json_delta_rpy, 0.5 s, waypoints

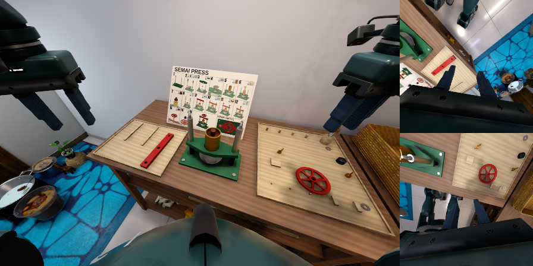R 327 -272 304, 0 -1 -100, 20 -98 1, 35. L 327 272 301, 1 1 -100, -31 95 0, 51. Base. Head 2 42. Camera 113 2 466, 74 2 -67, 3 -100 0

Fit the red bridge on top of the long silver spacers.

{"right": {"position": {"x": 0.0, "y": 0.4, "z": 0.1}}, "left": {"position": {"x": 0.1, "y": 0.3, "z": -0.1}, "rotation": {"roll": 0.0, "pitch": 0.1, "yaw": 0.0}}, "base": {"forward": 1.2, "left": -39.4, "turn_left": 7.0}}
